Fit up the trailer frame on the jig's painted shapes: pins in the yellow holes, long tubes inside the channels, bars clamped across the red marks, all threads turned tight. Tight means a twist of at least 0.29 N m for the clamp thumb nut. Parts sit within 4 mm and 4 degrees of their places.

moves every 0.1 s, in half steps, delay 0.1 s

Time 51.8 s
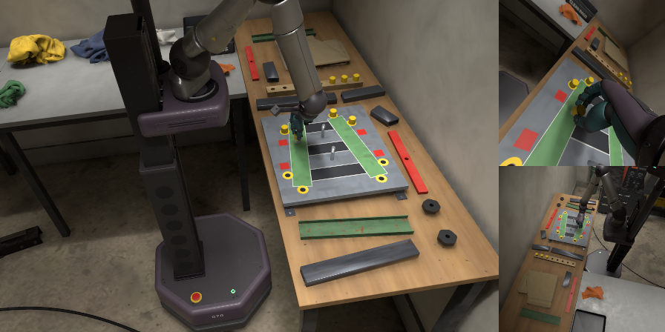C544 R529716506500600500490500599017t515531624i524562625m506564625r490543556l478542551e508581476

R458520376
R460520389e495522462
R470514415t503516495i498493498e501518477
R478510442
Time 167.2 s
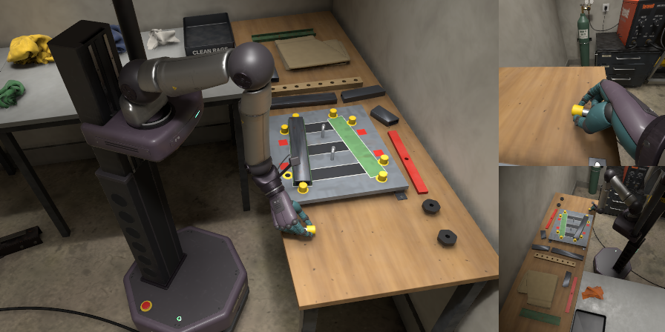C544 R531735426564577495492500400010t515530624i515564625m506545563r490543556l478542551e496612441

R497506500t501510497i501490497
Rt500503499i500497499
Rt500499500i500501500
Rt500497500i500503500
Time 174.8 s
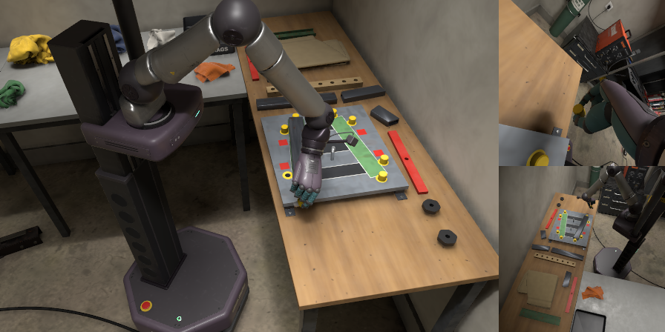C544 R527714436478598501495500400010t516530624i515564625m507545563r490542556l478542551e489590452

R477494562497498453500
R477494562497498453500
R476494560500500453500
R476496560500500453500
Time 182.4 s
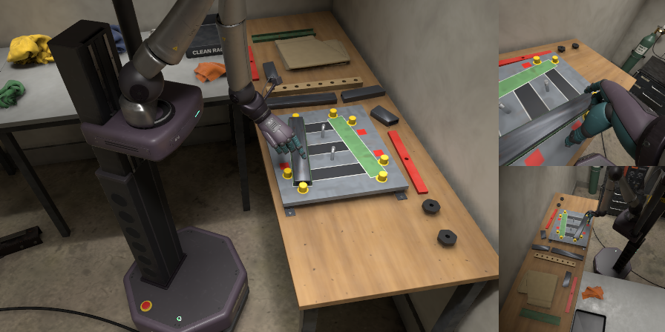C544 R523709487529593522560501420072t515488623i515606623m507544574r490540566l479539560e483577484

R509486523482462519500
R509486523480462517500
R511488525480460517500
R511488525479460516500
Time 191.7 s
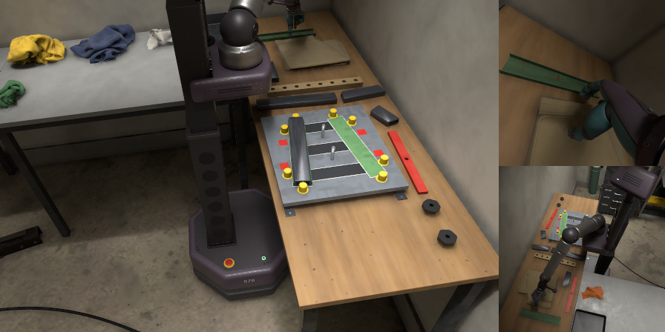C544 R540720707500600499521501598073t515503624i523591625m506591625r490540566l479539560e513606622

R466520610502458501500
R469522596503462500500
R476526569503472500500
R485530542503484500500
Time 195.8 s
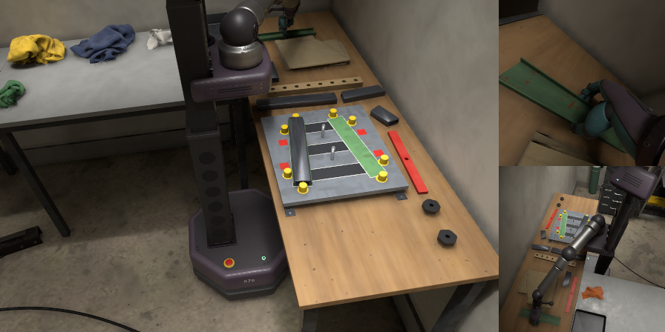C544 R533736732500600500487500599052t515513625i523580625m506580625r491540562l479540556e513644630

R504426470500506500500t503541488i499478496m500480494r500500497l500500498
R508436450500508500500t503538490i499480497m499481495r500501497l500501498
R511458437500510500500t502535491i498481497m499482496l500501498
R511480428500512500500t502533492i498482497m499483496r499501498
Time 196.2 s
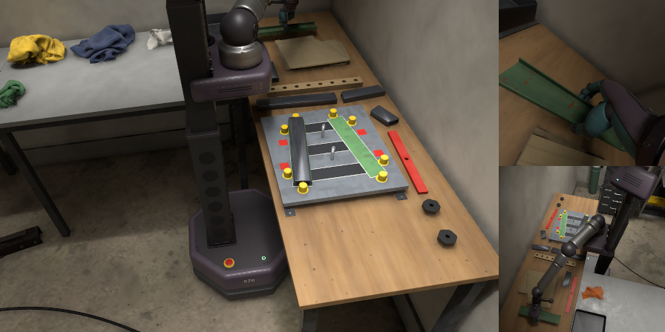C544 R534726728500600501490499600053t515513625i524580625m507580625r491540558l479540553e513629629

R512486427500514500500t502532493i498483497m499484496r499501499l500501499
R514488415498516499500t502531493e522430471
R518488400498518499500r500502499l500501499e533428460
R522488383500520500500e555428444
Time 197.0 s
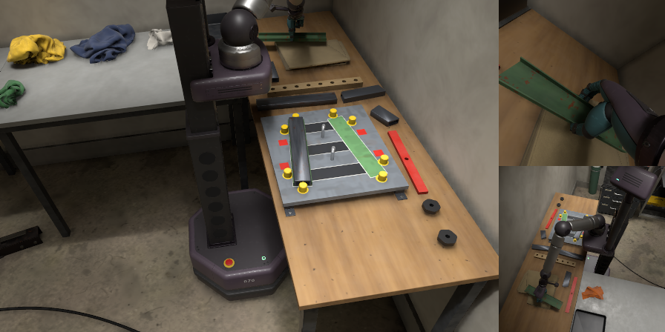C544 R541723695500600500511500599053t515513625i524580625m506581626r490543556l478542551e531602611

R522488365500522500500
R523488363500522500500
R525488364500522500500
R524488366499524502500
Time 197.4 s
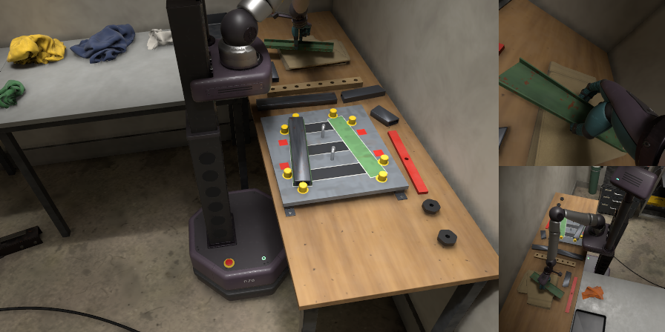C544 R546721672500600501525499597053t515513625i524580625m507580625r490543556l478542551e548598592

R524488366499524502500i498481497m499482496e542486394
R524488366499524502500
R525490364498524499500
R525490364498524499500
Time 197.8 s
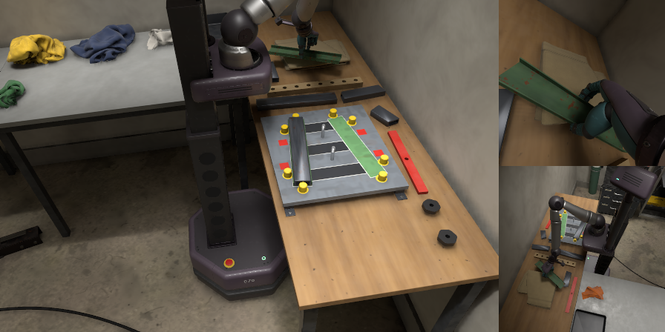C544 R550720648500600501539499592053t515513625i523580625m506581626r490543556l478542551e557596572

R525490364500524500500t503536491m500482495e514490387
R525490364499524502500e508492381
R525488364500524500500e499492379
R525488364500524500500
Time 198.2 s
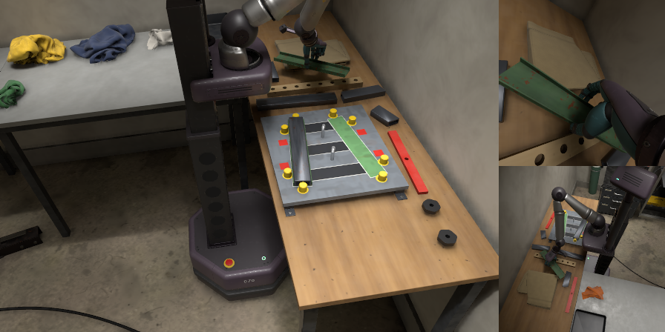C544 R555719625500600501552499585053t515513625i523580625m507581626r490543556l478542551e561595552

R525490364500524500500
R525490364499524502500
R525490364499526502500
R524490366500524500500e450488380
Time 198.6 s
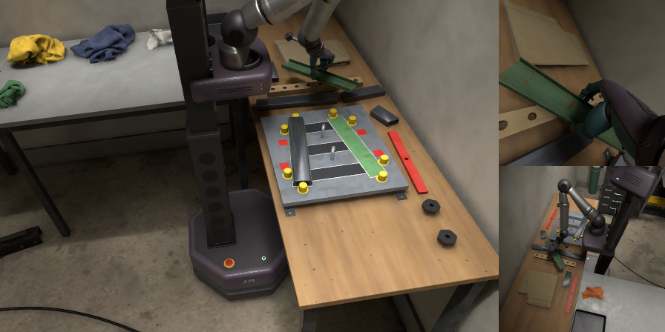C544 R560718602500600501564499577053t515513625i523580625m507581626r490543556l478542551e558593531

R524490366500524500500e440490382
R523490373500522500500
R521492385500522500500
R517494402500518500500
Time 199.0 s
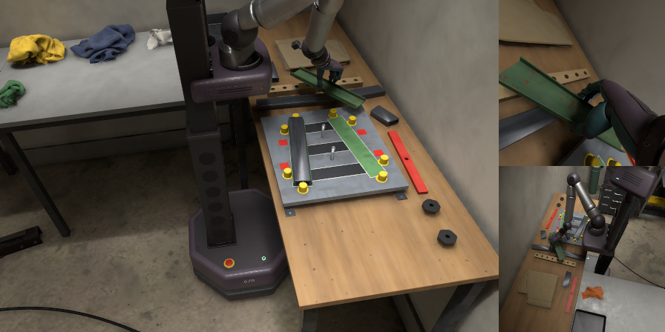C544 R565717579500600501575500567053t515513625i523580625m507581626r490543556l478542551e549591511

R515496413498516499500
R517496408497516500500
R520496395497520500500
R521496387500520500500
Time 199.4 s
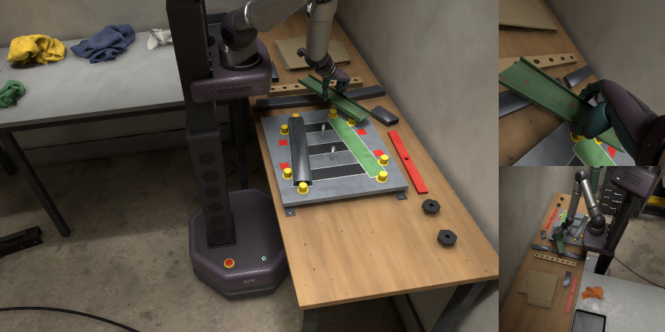C544 R568717562500600500581500558053t515513625i523580625m507581626r490543556l478542551e539589499

R519496393500520500500
R517496405500518500500
R517496415500516500500
R518496410500516500500
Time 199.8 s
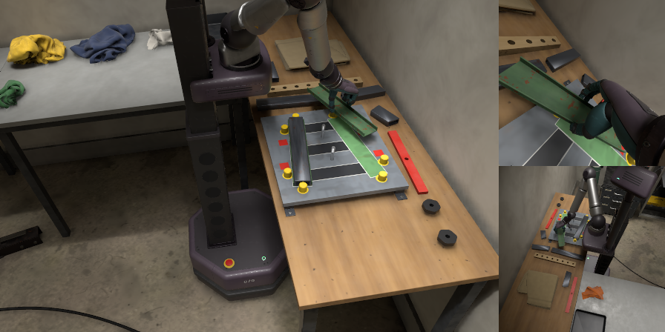C544 R572717544500600500588500548053t515513625i523580625m507581626r490543556l478542551e527589489

R518496400500518500500
R516498403500518500500
R514502415498516499500
R514508421498514499500
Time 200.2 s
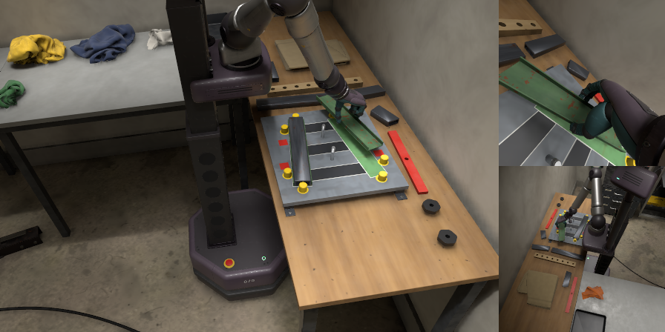C544 R575717527500600501592500539053t515513625i523580625m507581626r490543556l478542551e517590482

R516512419498514499500
R512512429500514500500
R508508447500510500500
R503502471
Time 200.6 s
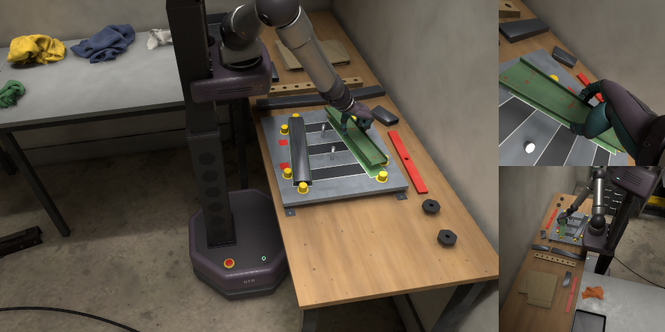C544 R578719514500600500595500531053t515513625i523580625m507581626r490543556l478542551e512594477

hold
hold
R499494502
hold
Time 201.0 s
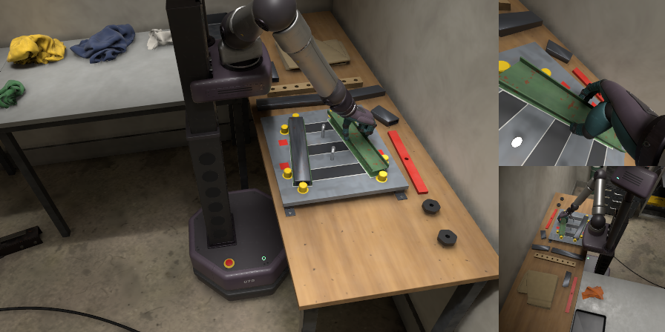C544 R579720510500600500596500529053t515513625i523580625m507581626r490543556l478542551e510595476

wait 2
R497496503
R499496504
R498496506
R499496504
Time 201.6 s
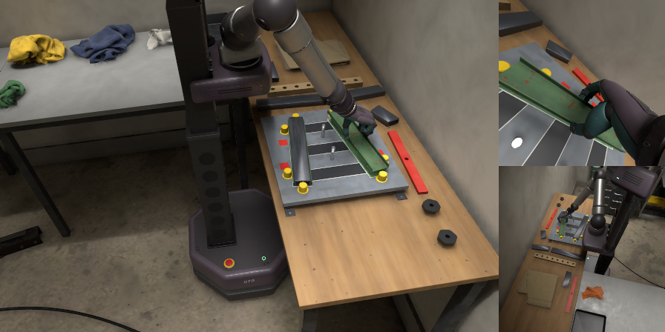C544 R579720510500600500596500529053t515513625i523580625m507581626r490543556l478542551e511595476

hold
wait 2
R497494500
hold
hold
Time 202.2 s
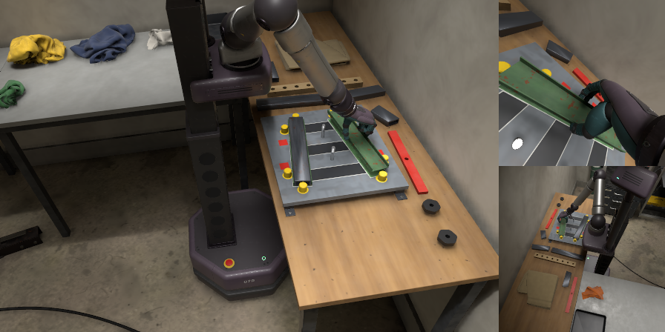C544 R579720510500600500596500529053t515513625i523580625m507581626r490543556l478542551e511595476

R497498500
R497502500
R497508500
R499510502
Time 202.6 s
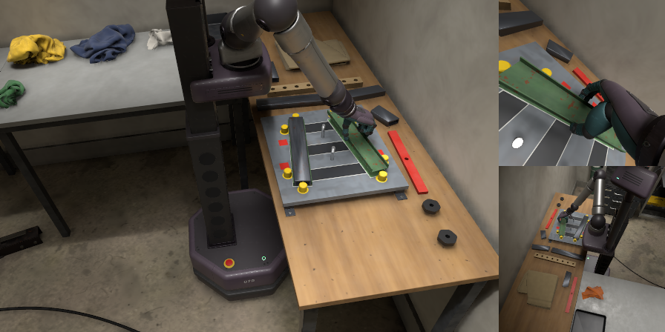C544 R579721510500600500596500529053t515513625i523580625m507581626r490543556l478542551e511596476

R499510502
R499508502
R497508500
R497508500e504514495
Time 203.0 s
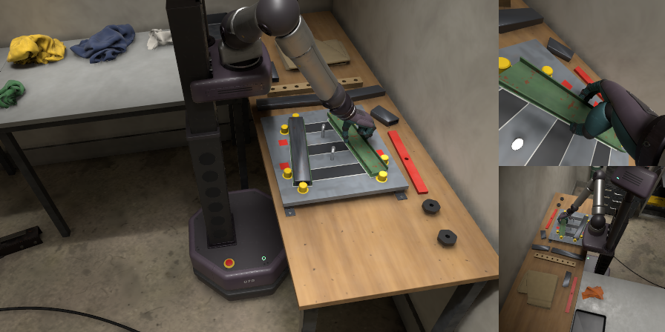C544 R579724510500600500596500529053t515513625i523580625m507581626r490543556l478542551e512598475

R497510500e504514495
R499510502e504514495
R497510503e505514497
R497506503e504510498
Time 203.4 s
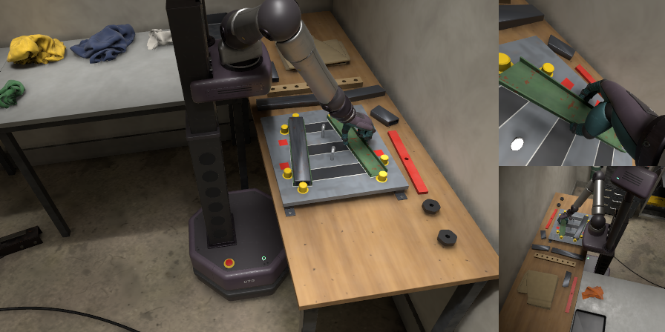C544 R579726510500600500596500529053t515513625i523580625m507581626r490543556l478542551e513600473

R497502500e503506500
Re500502500
hold
hold
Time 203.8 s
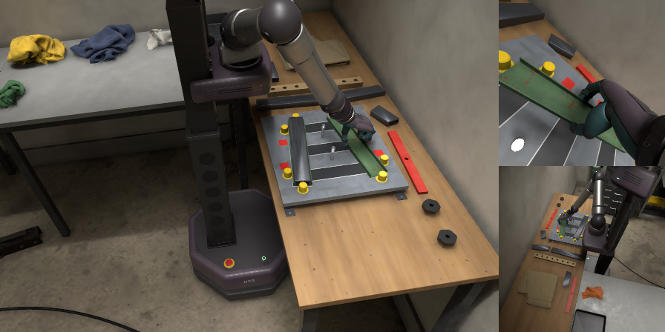C544 R579727510500600500596500529053t515513625i523580625m507580626r490543556l478542551e513602473

R499500502t502532492i499483497m499484495
Rt500515498i500492499m499492498
Rt500499500i500501500m500501500
Rt500498500i500503500m500503500
Rt500496500i500505500m501505500
Rt500491500i500510500m500509500r500498502l500499501
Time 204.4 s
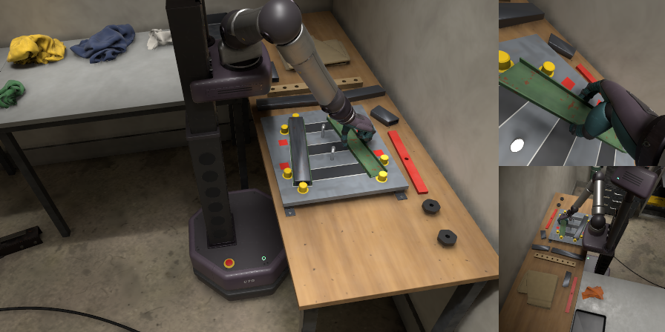C544 R579727510500600500596500529057t515510624i524582625m506582625r490543556l478542551e513602473

Rt500493500i500507500m500506500r500498506l501498505
Rt500497500i500502500m500502500r500500505l500498504
Rt500502500i500498500m500499500r500499503l501498504
Rr500500502l500499504
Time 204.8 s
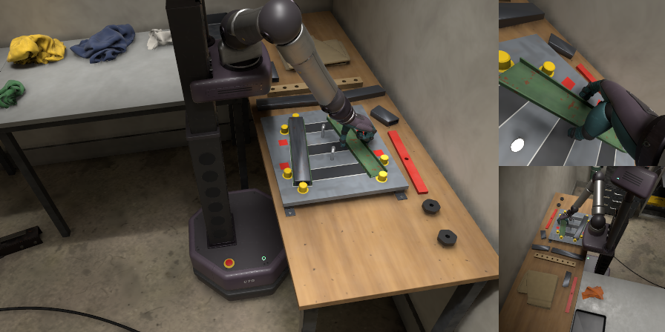C544 R579728510500600500596500529072t515503625i524590625m507589625r490541560l479540554e513602473

Rt500502500r500500502l501499504
Rr500500502l500500503
Rr500500502
R499498502r500500502
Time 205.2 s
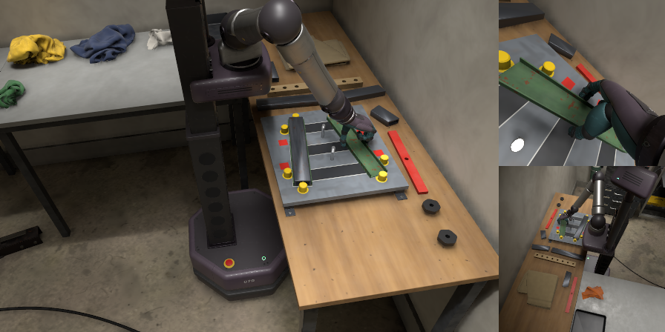C544 R579728510500600500596500529068t515505625i524588626m507588626r490541564l478539559e513602473

R499496502r500500502
R499492502
R499484502r500499501
R497466500
R497444500
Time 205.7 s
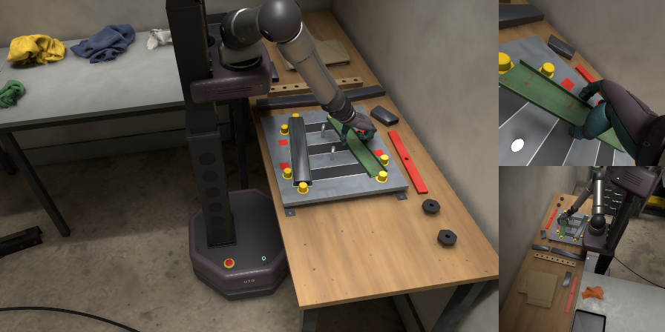C544 R579726510500600500596500529068t515505625i524588626m507588626r490541565l478539559e513601473

R497428500
R499422502
R499432502
R499450502
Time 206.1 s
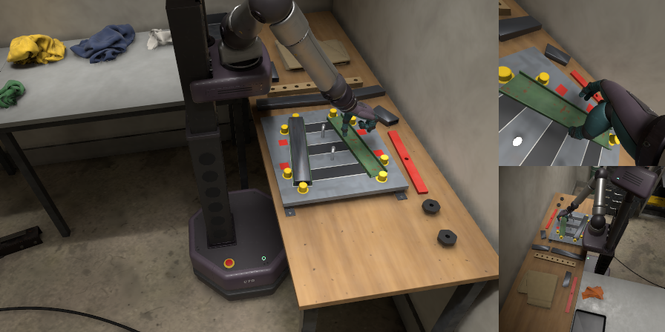C544 R579714510500600500596500529068t515505625i524588626m507588626r490540566l478539559e508591478

R497472500
hold
R499496502
hold
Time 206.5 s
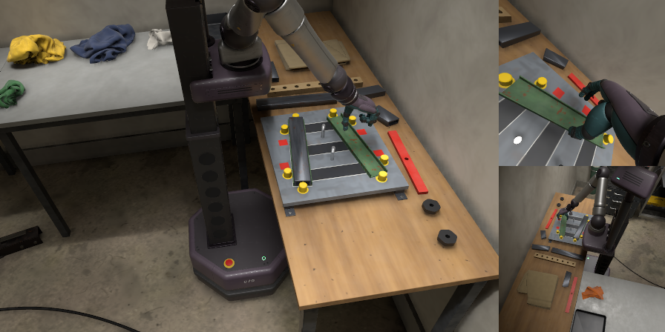C544 R579709510500600500596500529068t515505625i524588626m507588626r490540566l478539559e505586480

hold
B499499500
B493492501
B483480502
B473468502
B466460502
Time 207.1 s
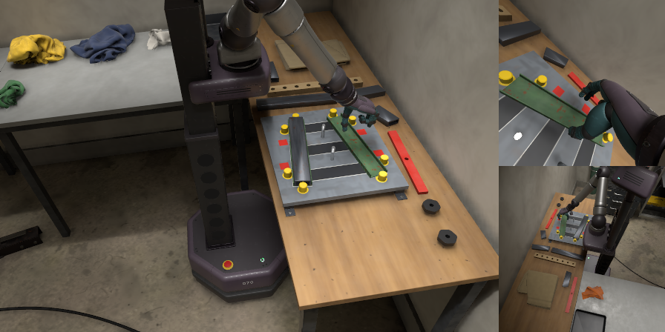C544 R577709508500600500596500529068t515505625i524588626m507588626r490540566l478539559e503586477

B463457502
B465460503
B471466503
B479476502
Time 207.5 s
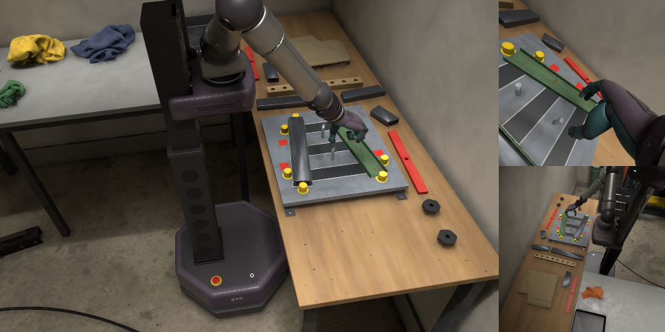C544 R564709487500600500595500530068t515505625i524588626m507588626r490540566l478539559e490586458

R500500506499500502500 B490488501
hold
R503500505
hold
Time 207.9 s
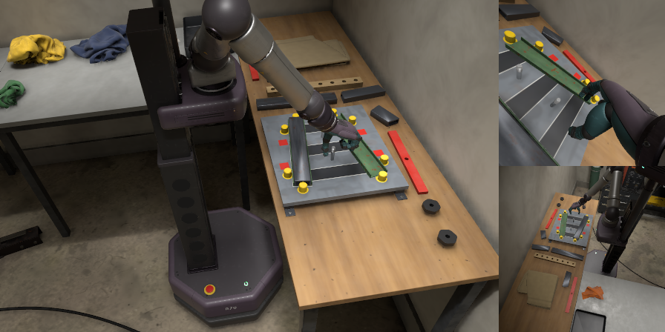C544 R559709481500600500595500530068t515505625i524588626m507588626r490540566l478539559e486586451

hold
hold
hold
hold
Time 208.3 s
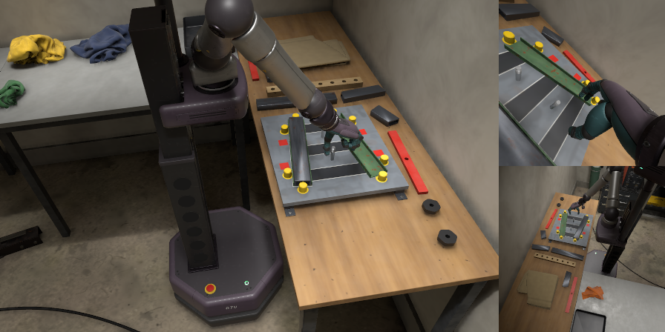C544 R560709481500600500595500530068t515505625i524588626m507588626r490540566l478539559e486586451

R497500513500496500500t500501500i500499500m500499500
R491500529500490500500t500504500m500498500
R485500558500480500500t499500500i500501500m500499500
R481498585500470500500t499500500i500499500
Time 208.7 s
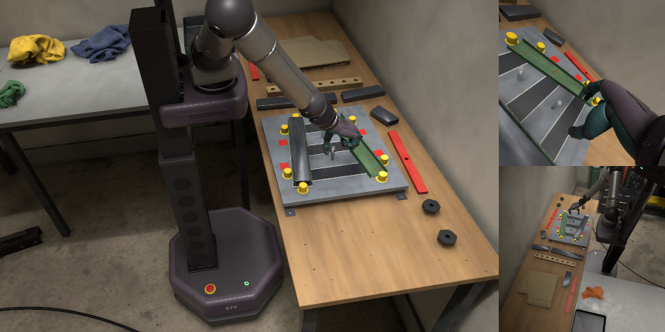C544 R559709483499600500595501532066t515506625i524587626m507587626r490540566l478539559e487586451

R477498609500462500500t500499500
R474498622500456500500i500499500
R472500627500454500500
R470500629500452500500
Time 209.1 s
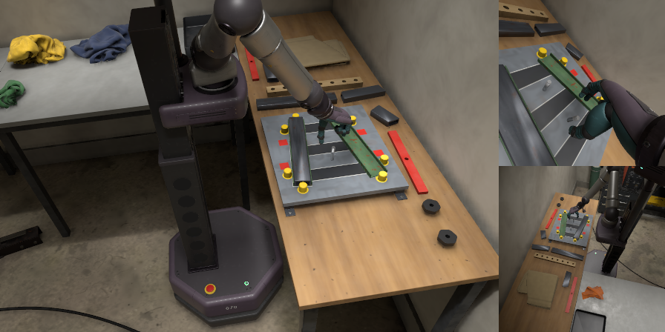C544 R556709499499600500586501551065t515507625i524587626m507587626r490540566l478539559e492586453

R470504629501452498500
R469506631501452498500
R470510629500454500500
R469512628500454500500
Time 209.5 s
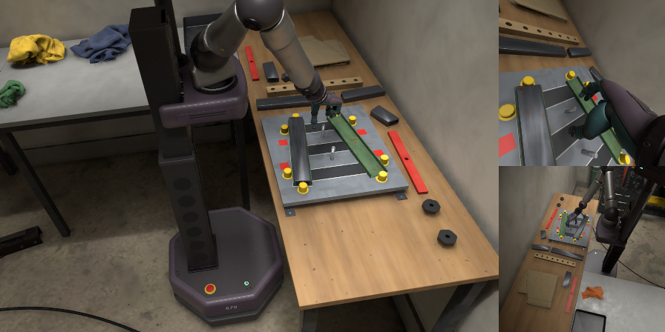C544 R551710522500600500568500573065t515507625i524587626m507587626r490540566l478539559e504586459

R472516617500458500500
R475516604502462501500
R478516589502468501500
R479518584501470498500
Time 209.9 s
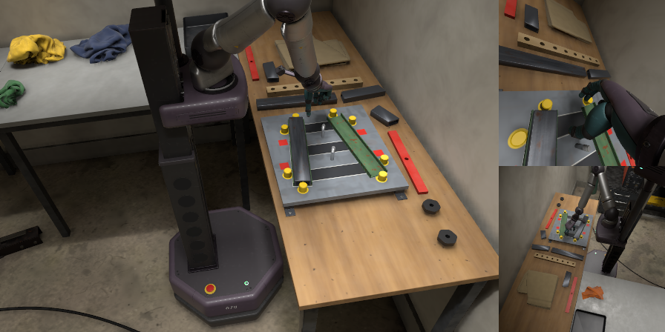C544 R546713543500600499547501588065t515507625i524587626m507587626r490540566l478539559e519588470

R478524591501466498500
R475530607501460498500
R472538620500456500500
R470542623500456500500
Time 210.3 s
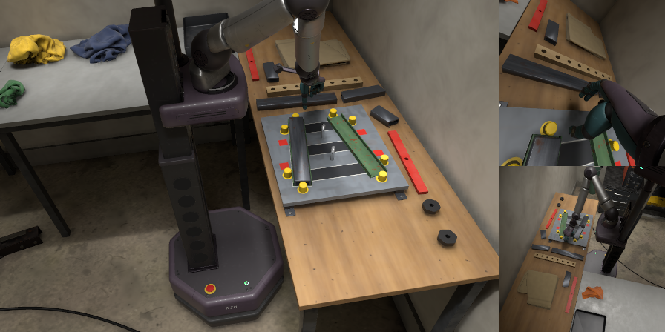C544 R543716556500600500531500595065t515507625i524587626m507587626r490540566l478539559e531592482

R472542617500458500500
R474540603500462500500
R480532580501470498500
R486522554501480498500
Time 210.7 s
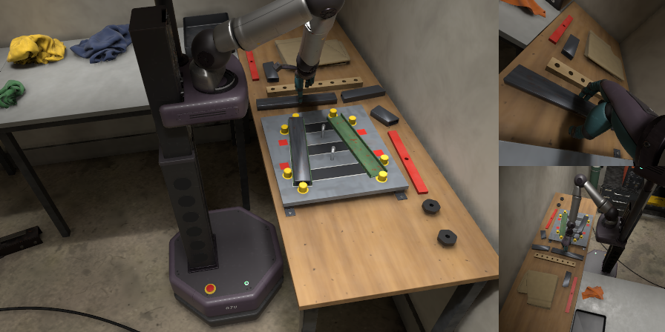C544 R538724579500600499502501600065t515507625i524587626m507587626r490540566l478539559e543601500

R491512526
R495504509502496501500
hold
hold
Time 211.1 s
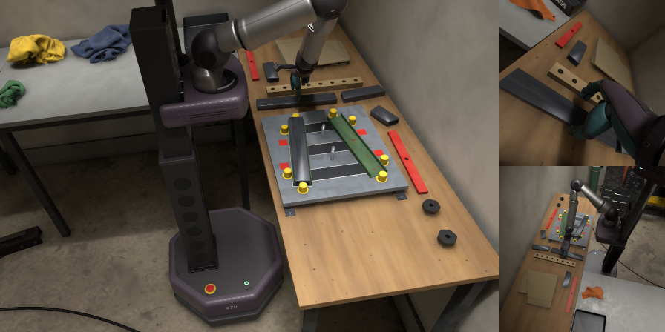C544 R536727587500600499493501600065t515507625i524587626m507587626r490540566l478539559e546605507

hold
R498498499
hold
R498498496
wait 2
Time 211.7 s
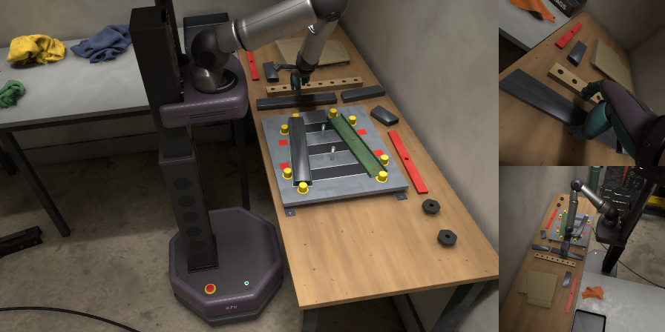C544 R536727587500600500493500600065t515507625i524587626m507587626r490540566l478539559e546605506

hold
hold
R500508497
R498518496
R498532496
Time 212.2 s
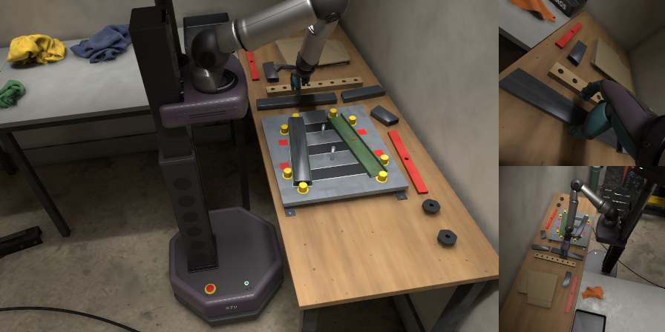C544 R536728586500600500493500600065t515507625i524587626m507587626r490540566l478539559e546606506

R500542497500500497500
R500542497
R498534499
hold
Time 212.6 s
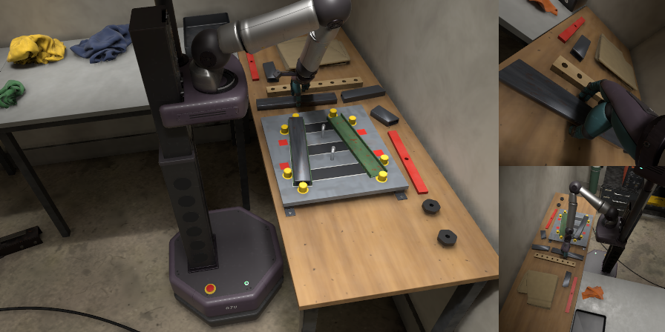C544 R537735586501600500493500600065t515507625i524587626m507587626r490540566l478539559e548611507

hold
hold
R500500497t500505500i500495500m500494500
Rt500511500i500489500m500488500
Rt500511500i500489500m500488500
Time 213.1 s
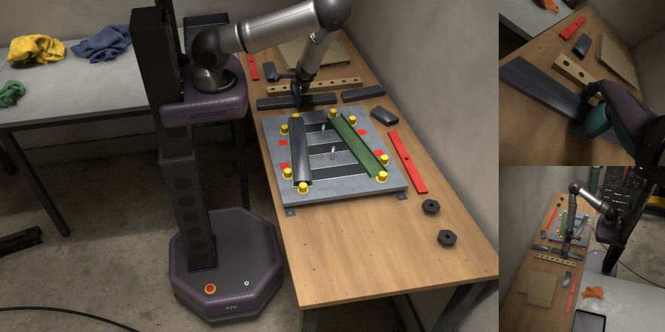C544 R536736586501600500493500600064t515507625i524586626m507586626r490540566l478539559e549613508

Rt500511500i500488500m500488500
Rt500502500i500499500m500499500
Rt501515497i499492498m499492497r500500499l501500499
Rt502532491i498485496m499484494r500500497l501500497
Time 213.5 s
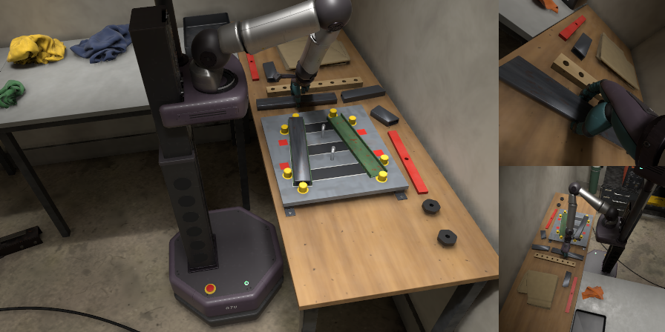C544 R537737586501600500493500600047t515515625i524577626m507577627r490540566l478539559e549613508

Rt504544484i498477494m499477491
Rt504542485r500500497
Rt504543484i498475494m499475491r500500497l501500498
Rl501501498
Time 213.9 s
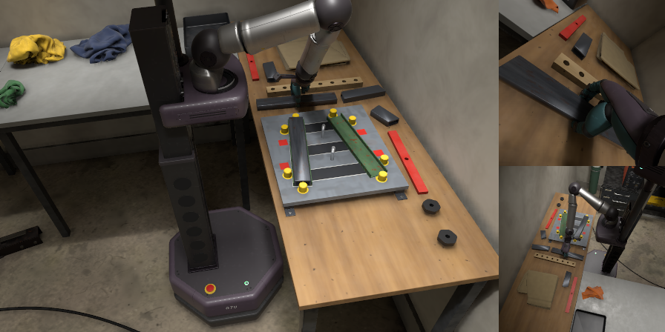C544 R537737586501600500493500600044t515518624i524577625m506577625r490540563l479539556e549613508

Rr500500497l500501498
Rr500500497l500500498
hold
Rr500501498l500501498
